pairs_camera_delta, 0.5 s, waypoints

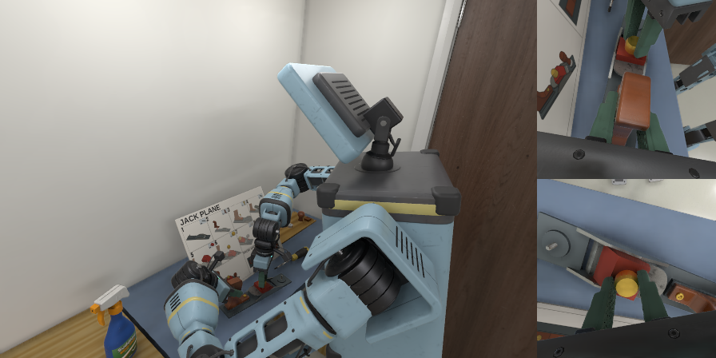R -19 360 1040, -5 93 36, -24 34 -91, 27. L -108 367 963, 55 45 71, 65 30 -70, 22. Base. Camera 760, 6 -93 -36

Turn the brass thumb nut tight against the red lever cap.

R: position x=+0 y=+0 z=+2 rotation rx=-3.4 ry=+59.2 rz=+22.5 grip=-2 | L: position x=+0 y=-2 z=-1 rotation rx=+0.1 ry=-0.1 rz=+0.0 grip=-6 | base forward=+0 left=+0 turn_left=+0.0
